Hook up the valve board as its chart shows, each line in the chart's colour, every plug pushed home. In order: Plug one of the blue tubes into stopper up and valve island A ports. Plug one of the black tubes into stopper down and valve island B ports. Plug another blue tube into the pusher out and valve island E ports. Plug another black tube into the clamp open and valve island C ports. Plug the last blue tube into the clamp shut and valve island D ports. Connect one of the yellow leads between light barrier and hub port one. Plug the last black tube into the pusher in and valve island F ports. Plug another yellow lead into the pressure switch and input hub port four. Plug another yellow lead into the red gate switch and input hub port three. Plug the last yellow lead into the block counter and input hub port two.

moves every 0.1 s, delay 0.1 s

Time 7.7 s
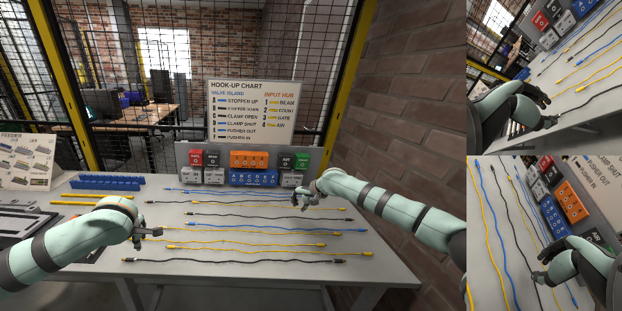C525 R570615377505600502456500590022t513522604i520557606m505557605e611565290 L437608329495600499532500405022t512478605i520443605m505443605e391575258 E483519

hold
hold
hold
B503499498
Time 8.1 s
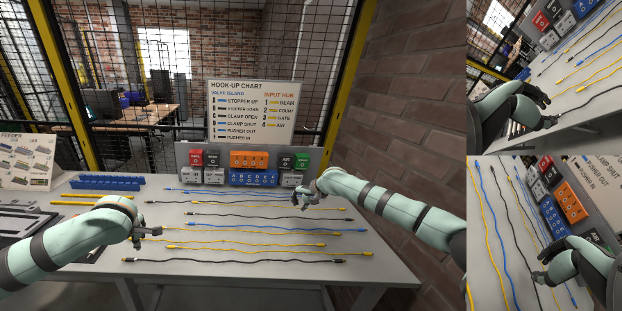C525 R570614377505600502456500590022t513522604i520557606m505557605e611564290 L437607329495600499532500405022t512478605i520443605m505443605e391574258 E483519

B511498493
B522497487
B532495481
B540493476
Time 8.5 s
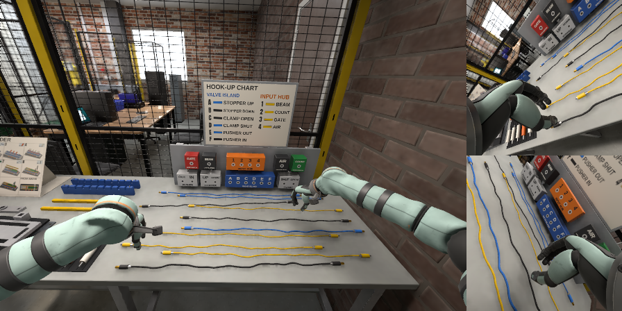C525 R569614379505600503456499590022t513522604i520557606m505557605e610565292 L437607330495600499532501405022t512478605i520443605m505443605e391575258 E483519

B547492472
B553491468
B557489465
B559489464
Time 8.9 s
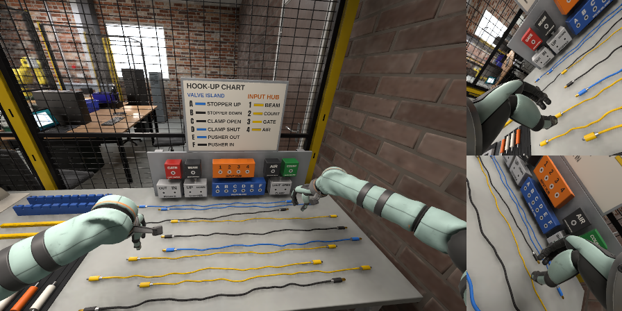C525 R570614378505600503456500590022t513522604i520557606m505557605e610565289 L437607329495600499532500405022t512478605i520443605m505443605e391574253 E483519

B560489464
B559489464
B556490466
B551491470
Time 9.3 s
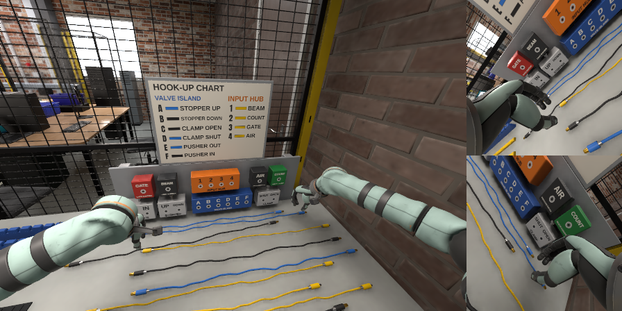C526 R570614377505600502456500590022t513522604i520557606m505557605e611564288 L437607329495600498532500405022t512478605i520443605m505443605e391574252 E483519

B544492473
B536494478
B528496483
B518497489
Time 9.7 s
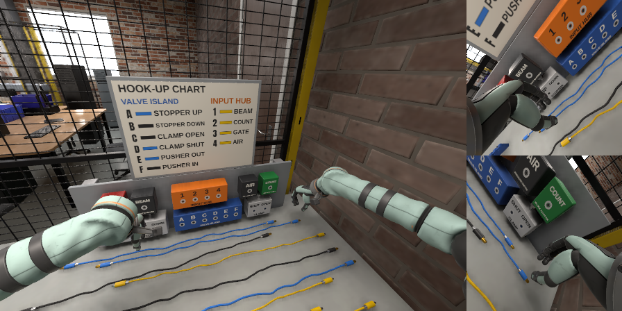C526 R570615376505600502456500590022t513522604i520557606m505557605e611564287 L437607328495600498532500405022t512478605i520443605m505443605e391574254 E483519

B508498495
hold
hold
hold
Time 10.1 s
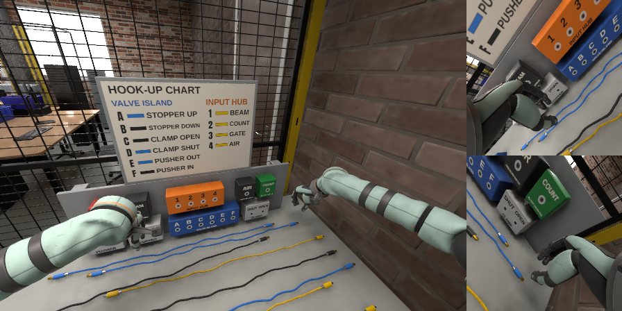C526 R570614377505600503456500590022t513522604i520557606m505557605e612564289 L437607328495600499532500405022t512478605i520443605m505443605e391574257 E483519

hold
hold
hold
hold
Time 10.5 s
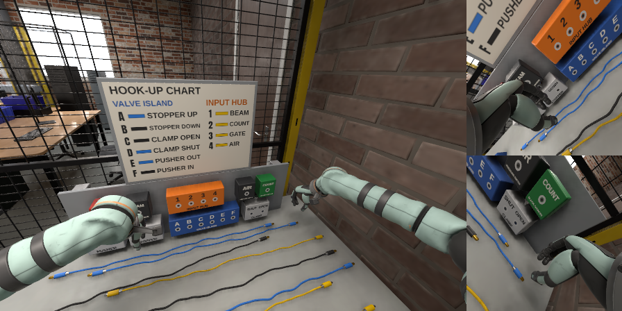C526 R570614377505600502456500590022t513522604i520557606m505557605e611564290 L437607329495600498532500405022t512478605i520443605m505443605e391574257 E483519

hold
E505507
E520530
E540560
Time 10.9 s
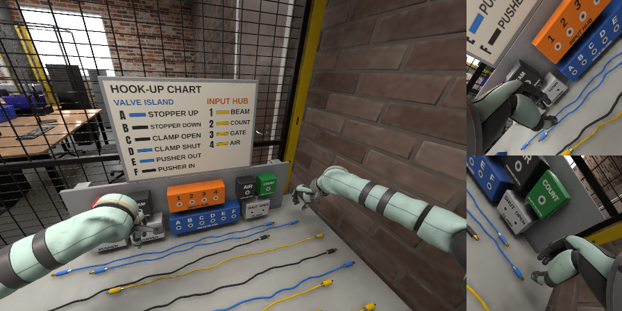C526 R572614377505600502457500590022t513522604i520557606m505557605e612564289 L439606330495600499531500405022t512478605i520443605m505443605e391574259 E483520

E556584
E559589
E547571
hold
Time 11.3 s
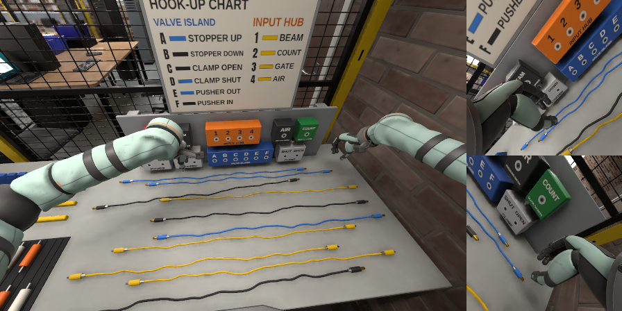C546 R604605361505600501478500598022t513522604i520557606m505557605e624554266 L464597344495600500509500400022t512478605i520443605m505443605e403565286 E496539

hold
hold
hold
hold
hold
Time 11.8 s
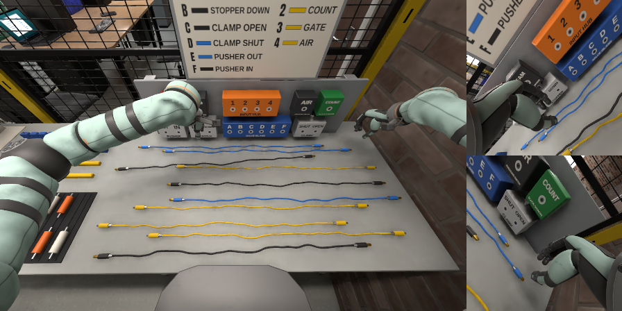C552 R613602355505600501485500599022t513522604i520557606m505557605e627552259 L472595348495600500503500400022t512478605i520443605m505443605e407562294 E500545

hold
R499498500500501500500 L491499501
R499499500500502500500 L481500504
R498501501500504500500 L474503506500501500500
R497503501500505500500 L469507507
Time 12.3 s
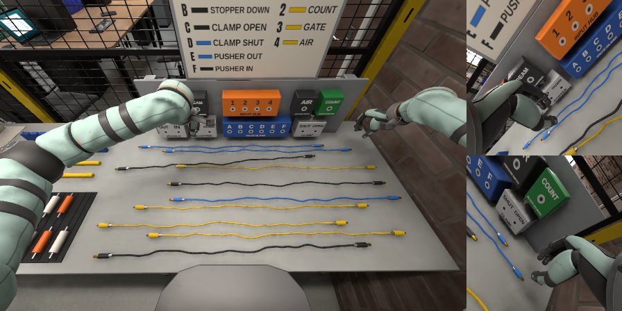C552 R613602356505600501487500599022t513522604i520557606m505557605e626552260 L467595349495600500502500400022t512478605i520443605m505443605e404562292 E500545

R498506502500505500500 L464512508500501500500
R499510502500505500500 L462517509500501500500
R498513502500505499500 L463521509500501500500
R499515501500505499500 L465524508501501500500
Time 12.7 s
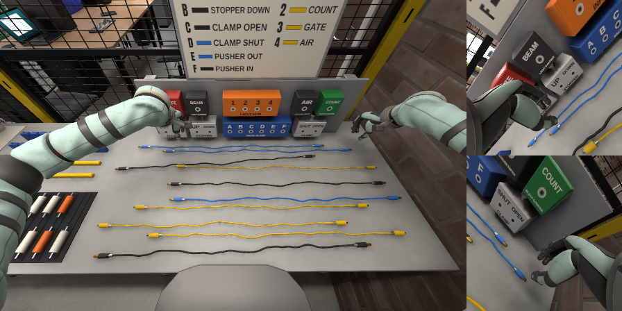C552 R613607357505600500495500600022t513522604i520557606m505557605e626554261 L452602354495600500501500400022t512478605i520443605m505443605e396564286 E500545

R499514501501504500500 L470524507501501500500
R498513501501503500500 L475521506
R499510500500503500500 L481517504
R500508500 L487513502500501500500
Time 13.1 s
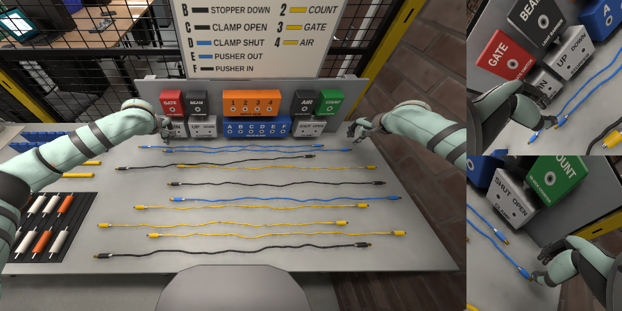C552 R613614358505600500500500600022t513522604i520557606m505557605e625558262 L440613357495600500499500400022t512478605i520443605m505443605e390568280 E500545

R500504500500501500500 L493507500
hold
hold
R499497498
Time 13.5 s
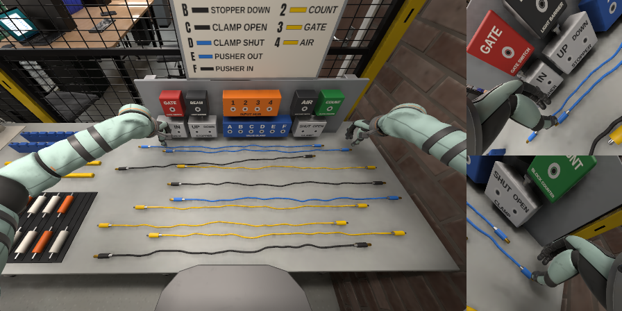C552 R613616358505600500502500600022t513522604i520557606m505557605e624559263 L437616358495600500499500400022t512478605i520443605m505443605e389570278 E500545

hold
hold
R499507501 L500506500
R499516502500499500500 L501514501500499500500
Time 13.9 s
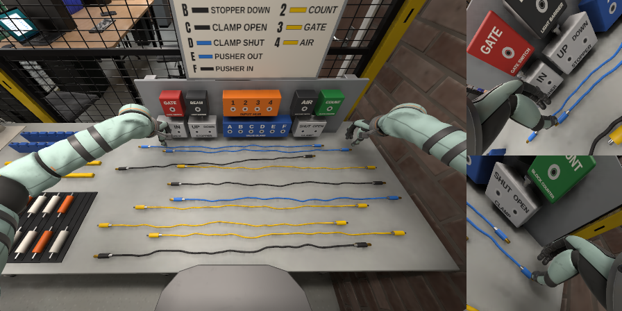C552 R613616358505600500502500600022t513522604i520557606m505557605e624559263 L437616358495600500499500400022t512478605i520443605m505443605e389570278 E500545

R498521502500498500500 L502517500
R498522502 L501517500
R499519501501499499500 L501516499501499500500
R499515500 L500514499
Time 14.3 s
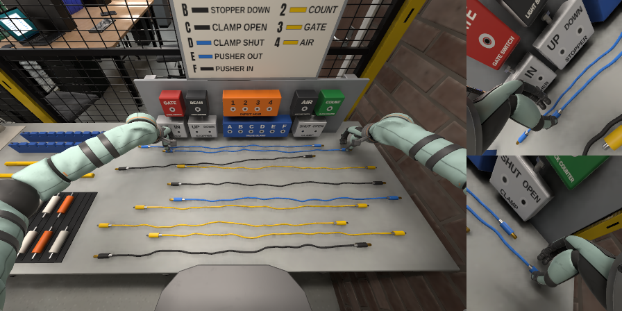C552 R612626359505600500500500600022t513522604i520557606m505557605e622564265 L438624358495600500500500400022t512478605i520443605m505443605e391574278 E500545

R499511499 L499511499
R499507499 L500509499
R499503499 L500505498
L499501497
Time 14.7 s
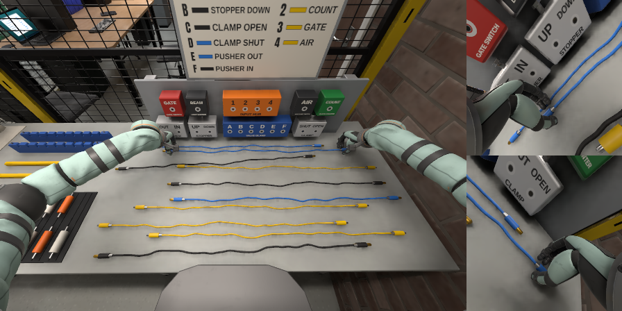C552 R612630360506600500500500600022t513522604i520556606m505557605e620568266 L438629358495600500500500400022t512478605i520443605m505443605e393577277 E500545

Ri501500500 L499501498
L500502499
L500501499
L500500499
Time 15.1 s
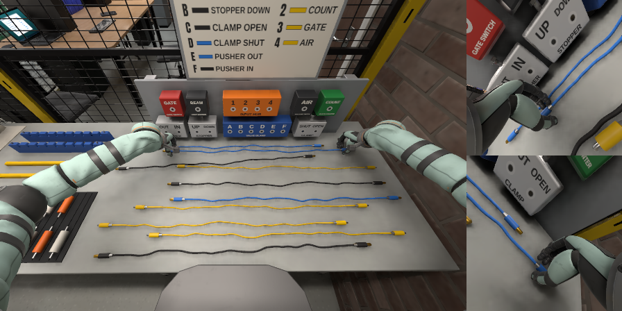C552 R612631360506600501500499600022t513522604i520556606m505557605e620568266 L438631358495600500500500400022t512478605i520443605m505443605e393577277 E500545

Ri500501499
hold
hold
hold
Rt500502500i500499501m500497500 Lt501496499i500502500m500502500
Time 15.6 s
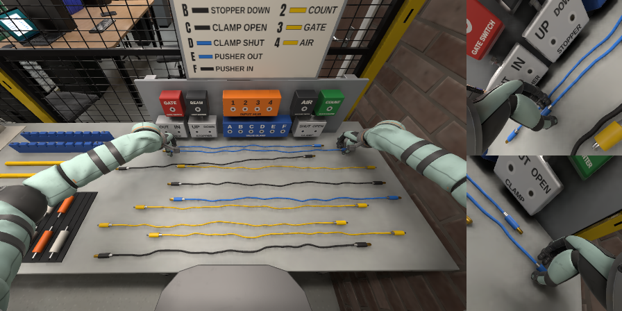C552 R612631360506600500500500600022t512522604i520557605m505557605e620568266 L438631358495600500500500400022t512478605i520443605m505443605e393578277 E500545

Rt500504500i500497501m500495500 Lt501494500i500505500m500504500
hold
Rt500504500i500495500m500495500 Li500505500m500505500
Rt500504500i500494500m500495500 L499500499t500495500i500505500m500505500
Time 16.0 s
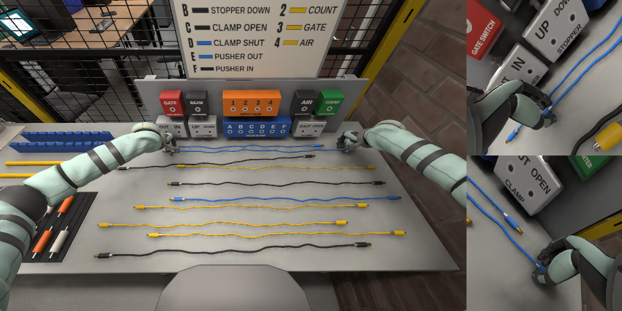C552 R612631360506600501500499600017t512525604i520556606m505553605e620568266 L438631358495600500500500400015t513474605i520446605m505446605e393578277 E500545

Ri500493499m500495500 Lt500494500i500505500
Rt500504500i500493499m500497500 Li500505500m500505500
Rt500499500i500493500m500500499 Lt500498499i500506500m501500500
Lt500493498i499502499m500502499
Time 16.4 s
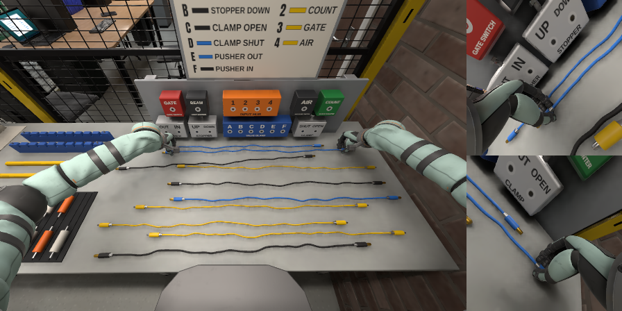C552 R612631360506600501500499600010t513527605i520549605m505550606e620568266 L438630358495600500500500400009t513473606i521452606m505450605e393578277 E500545

Rt500503499i499499500m500497499 Lt501485495i498506497m499506497
Rt501513497i499497498m500493498 Lt502478492i497509496m499510496
Rt502519494i498495497m499491497 Lt502476491i498510496
R500499498500499500500t502520492i498492496m499490495 L500499499
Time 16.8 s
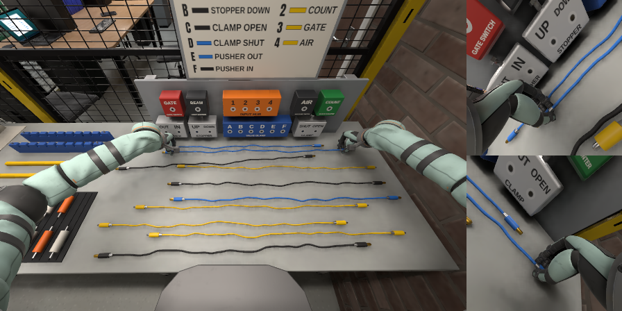C552 R612631360506600501500499600008t512527604i520547606m506549605e620568266 L438630358495600500500500400006t513471605i520453605m505451605e393578277 E500545

R497493496500498500500t502519492m499489495 L501493498500502500500m499510495
R493486493500495500500t502519493 L502486497500505501500m499510495
R484481490500491501500 L504481494499509501500
R476479488500487501500 L507480491499513501500
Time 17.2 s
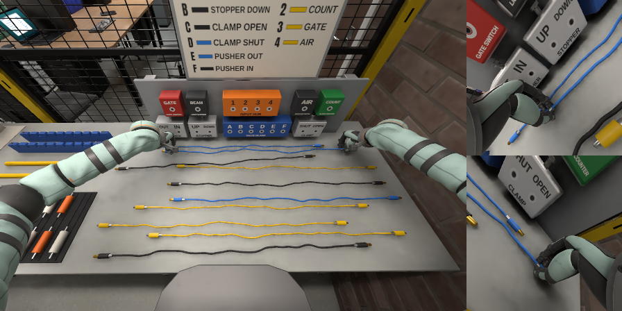C552 R610628358506600501496499600006t513530604i520548605m505549606e621566264 L438628357494600500497500400005t512470605i521453605m505451606e392576277 E500545

R469480488501483501500 L507482491499516501500
R465484490501482501500 L507485492498517501500
R462487492501482501500 L508488493498517501500
R460489493500481501500 L509490494498518501500
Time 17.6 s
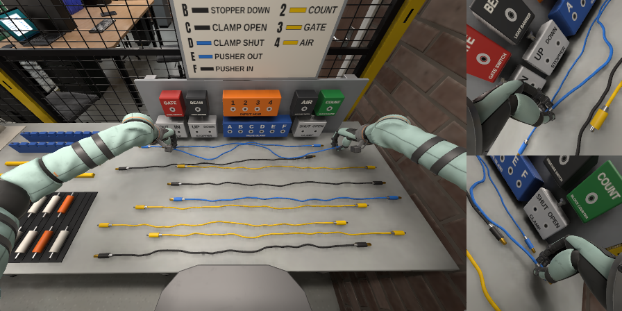C552 R598621354504600503473498596006t513530604i520548605m505549606e624562262 L442621354492600500474498403005t512470605i521453605m506451606e389571277 E500545

R458490494500481502500 L509491494499518501500
R456491494501482502500 L509491494499518501500
R454492494501482501500 L510492495498517501500
R453493495501481501500 L511493496498517501500
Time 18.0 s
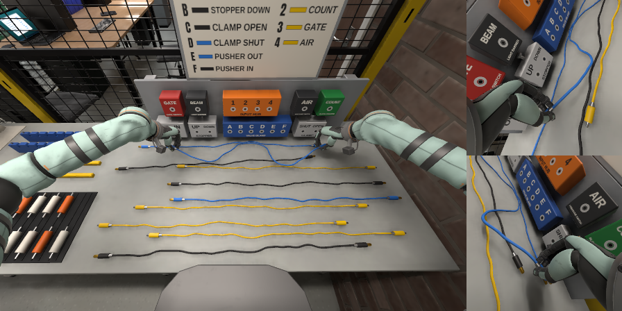C552 R580617352502600505447497585006t513530604i520547605m505549606e622563265 L446617352490599501449495414005t512470605i521453605m506451606e388568277 E500545

R452493496500481501500 L511493497498518501500
R451493497500482501500 L511494497498518501500
R450494497501482502500 L512495498498517501500
R449495497501482502500 L512495498499517501500
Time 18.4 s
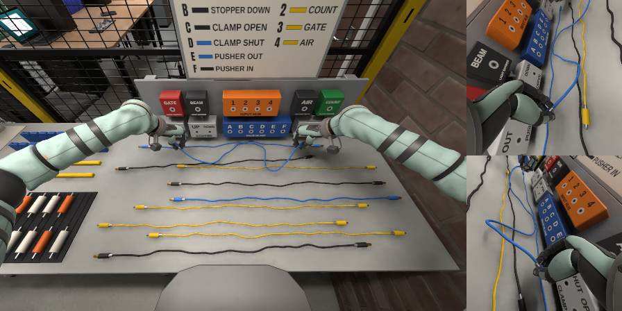C552 R558615351499600506425496566006t513530604i520547605m505549606e616566272 L451615350488599500428492431005t512470605i521453605m506451606e390566280 E500545

R449495498501482501500 L512495498499518501500
R449495499501482501500 L512495499498518501500
R449496499501482501500 L512496500498517501500
R449497500501482501500 L512497500499517501500
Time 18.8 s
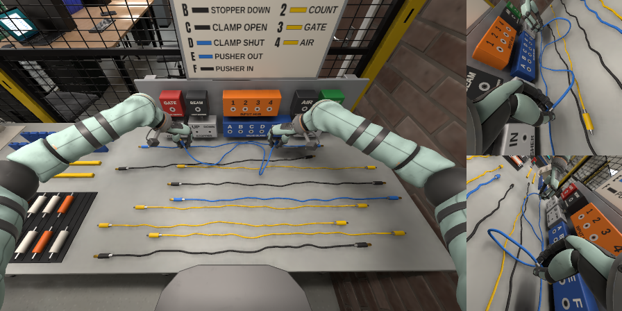C552 R536613350496600506410494543006t513530604i520547605m505549606e604570282 L456613350487599502412489454005t512470605i521453605m506451606e395566284 E500545

R450498501501482501500 L512498501499518501500
R451498502501482501500 L512498503499517502500
R455500506501484501500 L511500506499515502500
R462502509501487501500 L510503510499513501500
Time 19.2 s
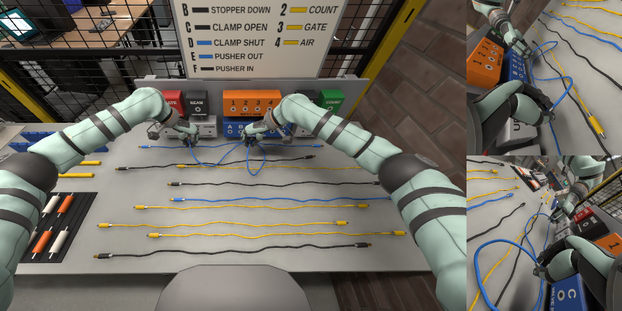C552 R513613351493600505402492516006t513530604i520547605m505549606e587572292 L462613351485599503403486479005t512470605i521453605m506451606e402566289 E500545

R474504512501491501500 L506505513499509501500
R486505513501495500500 L504505514500505501500
R495503508501498500500 L502503508
hold
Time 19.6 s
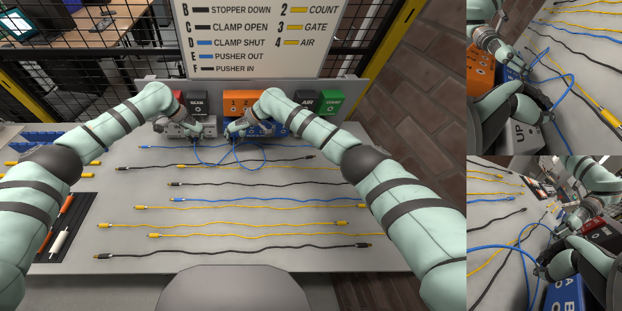C552 R501615357491600504400491500006t513530604i520547605m505549606e569571297 L465616357485599504401485494005t512470605i521453605m506451606e411567294 E500545

hold
hold
L501499499500500500500
hold
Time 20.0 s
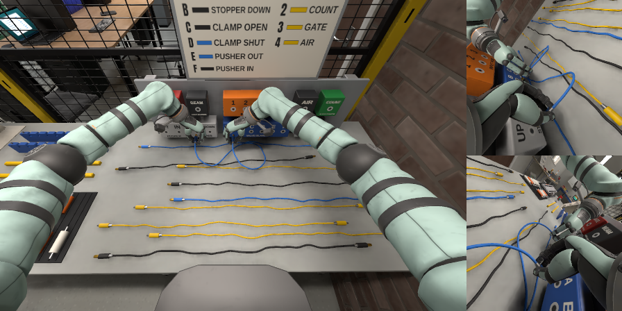C552 R500616357491599505400491500006t513530604i520547605m505549606e568571298 L465616358484599504401485494005t512470605i521453605m506451606e412567294 E500545

R501500499
R502500499
hold
R501498498
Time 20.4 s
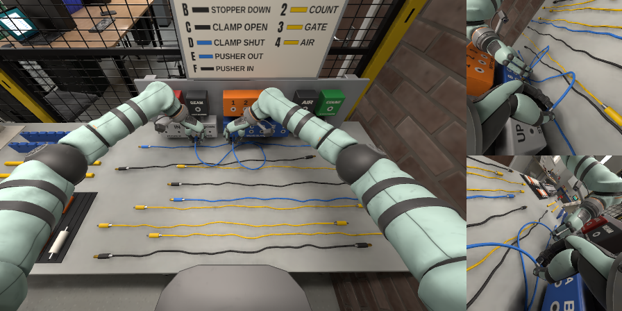C552 R501616358491599505400491500006t513530604i520547605m505549606e568571297 L465616358484599504401485494005t512470605i521453605m506451606e412567294 E500545

hold
hold
R497499500501499500500 L499499501501501500500
R494500502503497500500 L499500503501502500500
R493500504504496500500 L499501504501503500500
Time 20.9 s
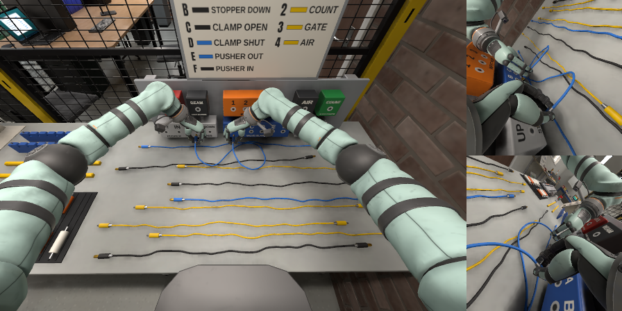C552 R500616358491599506400491499006t513530604i520547605m505549606e567571298 L464616358484599505401485494005t512470605i521453605m506451606e412567294 E500545

R494500505504496500500 L499500504501503501500
R496499505502497500500 L500499505
R499498505 L501498505
R500498505 L501498506
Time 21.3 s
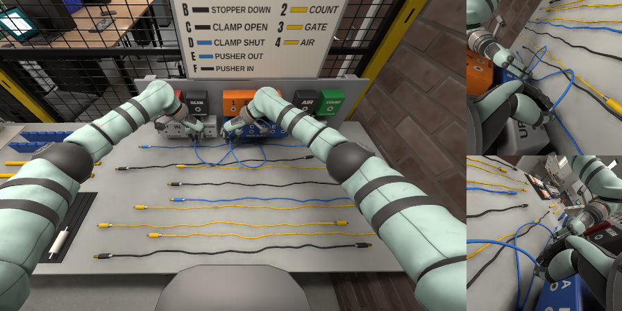C552 R498617361491599509401491493006t513530604i520547605m505549606e562570298 L464617361484599506401484498005t512470605i521453605m506451606e415567296 E500545

R501498506501500500500 L501498506501500500500
R501499505503500501500 L500498505503500500500
R502499505506501501500 L499499505506501500500
R502498505507501500500 L499499506507501500500
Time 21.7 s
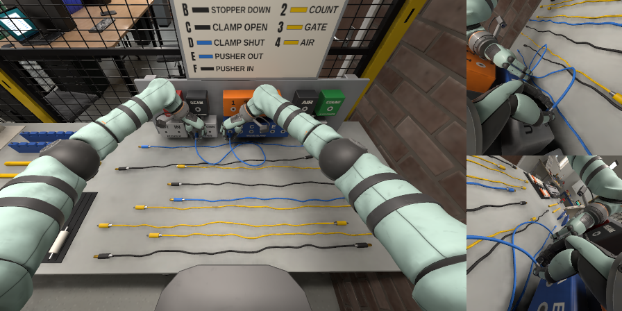C552 R497617364490599511401491493006t513530604i520548605m505549606e558569299 L464617364484598508401484498005t512470605i521453605m506451606e418566297 E500545

R502499506507501500500 L499499506506501501500
R502500507507501501500 L498499507506501501500
R503500508507501501500 L498499509506500500500
R504501507 L498500508504500500500
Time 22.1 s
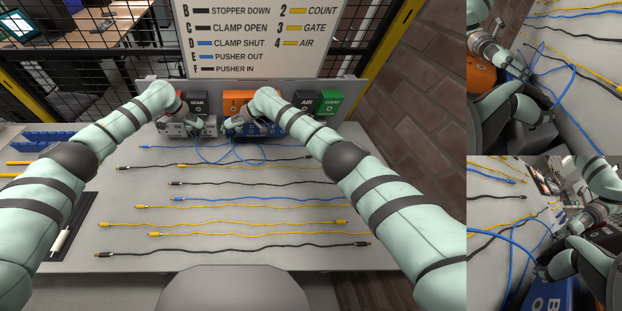C552 R498617367490597521401491493006t515530604i520548605m506549606e560571300 L464617367484597517401484499006t513470605i521453605m506450606e417567297 E500545

R503502506 L497501506
R502501504 L497500505
R502499504 L498499505
hold
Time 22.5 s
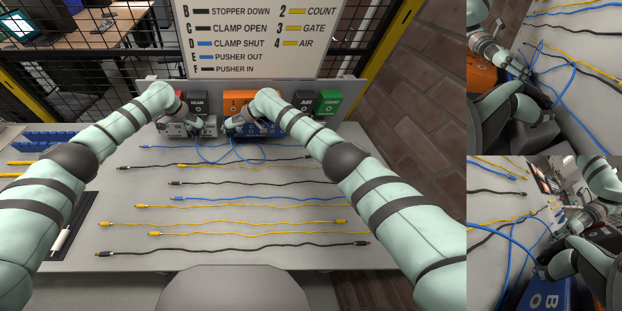C551 R498617369489596525401491493006t515531604i520549605m506549606e560571300 L463617369484597520401484499006t515468605i522451606m506449606e417568298 E500545

hold
R502500502i498490496 L499499503t500480492i496511496
R502500500t499511495i498494497m499493496 L499499501t500487495i497507497m499508496
R502499499t498500499i499502499m500501498 L499498500t499500498i499499499m499500498
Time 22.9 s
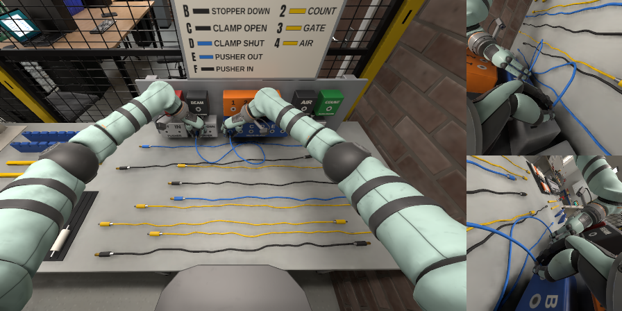C552 R498617369489596524401491493006t515531604i520549605m506549606e561571300 L464617369484597520401484499006t515469605i522451606m506449606e417568298 E500545

R502497498t498492500i500507500m500506499 L499496499t498508500i500493500m499495499
R502489495t498490501i500507501m500507500 L499488495t498510500i499493500m499495499
R502480490500502500500i500507501m500506500e518493501 L498480490500497500500t498510501i499493500m500496500
R507478481499506500500t499496500i500503500m500503500 L495478482500493499500t499505500i499497499m500498500
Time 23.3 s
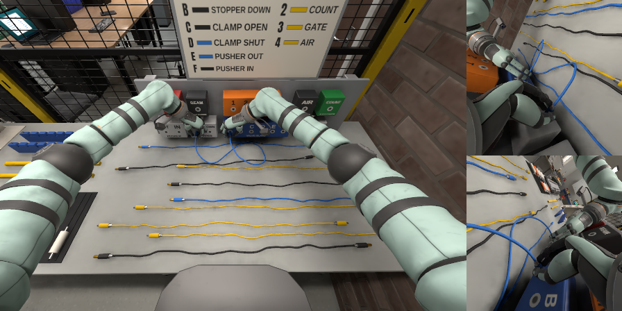C552 R498615366490596524401491493016t513526604i520554605m506554605e565571298 L463615366484597520401484498015t513474604i521446606m505445605e414567295 E500545

R513481475498511500500 L490481476500489498500t500501500e469492486
R519488476498514501500i500499500m500499500 L485489475500486497500i500501500
R524497479497516501500 L480498478500484497500
R527502483497516501500 L477502483499483497500
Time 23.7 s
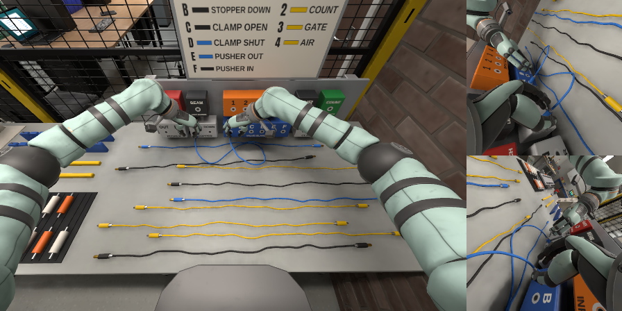C552 R503608358493597525401491509023t513522604i520557605m506557605e581569296 L459608358483597519402487482022t513478604i520443605m505443605e400564289 E500545

R529503487497516501500 L475503486499483497500
R531503490496517501500 L474503488500483497500
R532502492497517501500 L473502489500483497500
R534502494497516501500 L471501490500482497500
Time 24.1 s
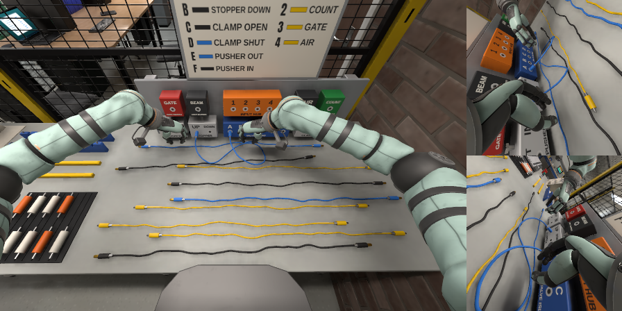C552 R516610352498598521407490534022t513522604i520557606m506556605e595569289 L448610351483598514410491457022t513478604i520444605m505443605e389563279 E500545

R534501496497516501500 L471501491500483497500
R535501498497517500500 L471501492499483497500
R535501499497517500500 L470501494499483497500
R534501499497516501500 L470500494500483498500
